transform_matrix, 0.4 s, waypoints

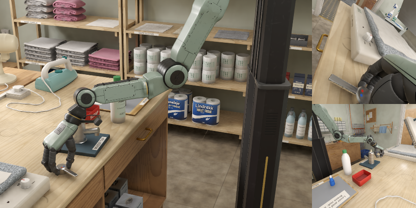R 652 294 19, 0 1 -100, 74 68 1, 31, tips 19 31 148, 31 82 150, 8 81 150, -14 52 67. Camera 306 1645 850, 1 -92 -40, -100 -1 1
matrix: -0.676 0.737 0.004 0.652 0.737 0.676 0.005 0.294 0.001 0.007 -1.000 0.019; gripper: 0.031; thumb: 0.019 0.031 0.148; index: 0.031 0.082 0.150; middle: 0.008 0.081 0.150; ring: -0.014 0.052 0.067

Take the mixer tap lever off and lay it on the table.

matrix: -0.676 0.737 0.003 0.652 0.737 0.676 0.005 0.294 0.002 0.006 -1.000 0.021; gripper: 0.034; thumb: 0.019 0.030 0.148; index: 0.031 0.083 0.150; middle: 0.008 0.082 0.150; ring: -0.014 0.051 0.067
